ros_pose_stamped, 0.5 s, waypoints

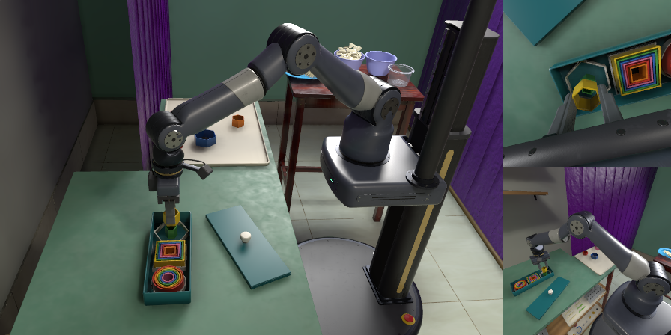R 628 260 71, 0 0 -100, 1 100 0, 33. Base. Camera 581 1075 754, -14 -82 -56, -99 13 6
pose: {position: {x: 0.6276, y: 0.2598, z: 0.0709}, orientation: {x: 0.004, y: 1.000, z: -0.002, w: 0.000}}
gripper: {position: 0.0331}
base: {forward: 0.0000, left: 0.0000, turn_left: 0.000}

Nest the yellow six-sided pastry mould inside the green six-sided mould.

pose: {position: {x: 0.6292, y: 0.2621, z: 0.0689}, orientation: {x: 0.004, y: 1.000, z: -0.001, w: 0.001}}
gripper: {position: 0.0242}
base: {forward: 0.0001, left: -0.0002, turn_left: 0.000}
